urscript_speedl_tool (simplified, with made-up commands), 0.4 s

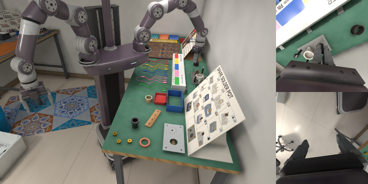R -478 542 629, 0 100 0, 87 0 50, 94. L 449 564 1202, 0 100 0, 77 0 64, 11. Base. Camera 1482, 0 58 81, 100 0 0

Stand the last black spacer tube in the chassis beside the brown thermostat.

right: speedl(in_tool([0.000, 0.000, 0.000, 0.00, 0.00, 0.00]), a=5)
right: rq_move(0)
left: speedl(in_tool([0.000, 0.000, 0.021, 0.00, 0.00, 0.00]), a=5)
left: rq_move(230)
set_base([0.000, 0.000, 0.000])
